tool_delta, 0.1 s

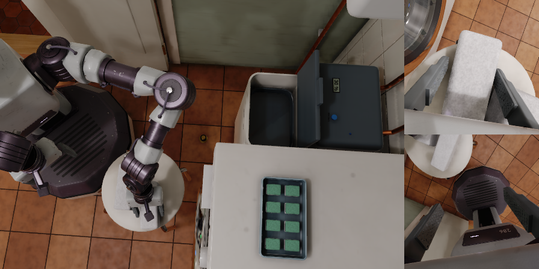R -403 907 126, 0 100 0, -75 0 -66, 104. L -185 1192 4, 2 89 -45, -100 0 -5, 74. Camera 1709, 0 97 23, 100 0 0

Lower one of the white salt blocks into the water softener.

R500500500500500500500 L498500505500500500500
